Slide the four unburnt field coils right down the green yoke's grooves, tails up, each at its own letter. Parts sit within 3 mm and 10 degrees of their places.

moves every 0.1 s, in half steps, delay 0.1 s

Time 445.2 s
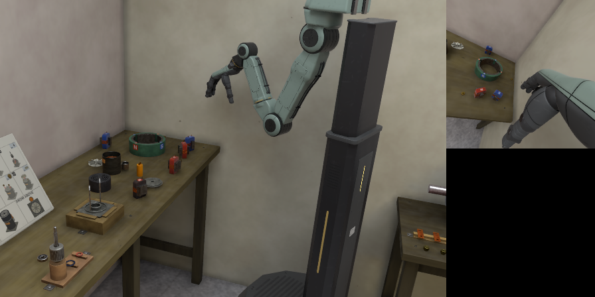C521 R507635767500600500422500563115t519487648i527625649m505626650r484626645e570647716

hold
Rm500498500
Ri497500500m500477498r500488501
Ri495500500m501448482r500451492
Ri493500499m502437455r502431465
Rm502456451r503443438
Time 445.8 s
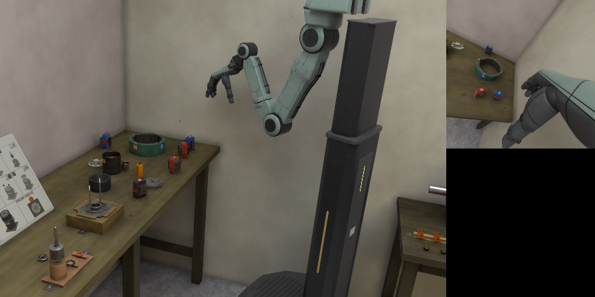C521 R507635767500600500422500563105t519487648i524625649m505596645r484604646e570647716

Rm502482467r504475447
Rm501496487
Rm500499493r500500492
Ri500501500m500500494
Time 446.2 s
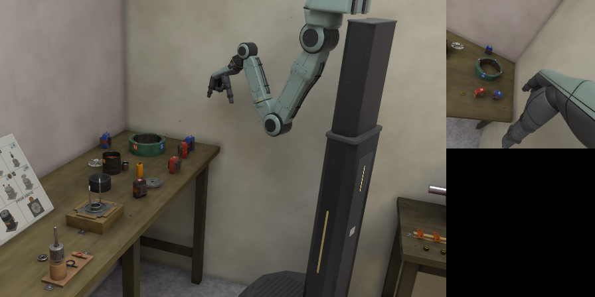C521 R507635767500600500422500563081t520487647i520621650m508553595r487548582e570647716

R497508497500502500500t500503501i500497500
R494522491498506500500t500507501i500493500
R490542482497512503500t500510501i500491500
R485562473495516505500t500510500i500491500
